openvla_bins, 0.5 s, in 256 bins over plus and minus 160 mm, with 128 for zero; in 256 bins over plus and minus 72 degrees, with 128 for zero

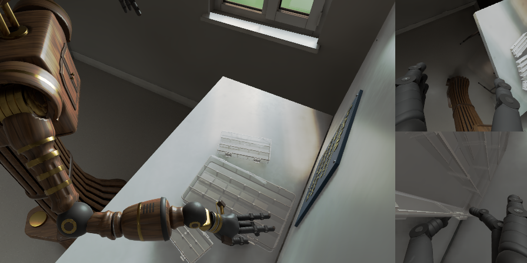R 175 349 904, 80 44 41, 60 -68 -43, 30, tips 0 -25 144, 23 91 139, 0 23 146, -23 91 139. L -291 -554 1243, 33 69 64, 44 49 -75, 126, tips 0 76 145, 23 -74 147, 0 -74 147, -23 -74 147. Camera 945, 0 -67 -75

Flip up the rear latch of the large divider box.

127 129 127 116 123 133 0 128 131 126 128 125 129 128 126 126 128 125 129 128 128 128 128 128 128 255 128 128 128 128 128 128 128 128 128 128 128 128
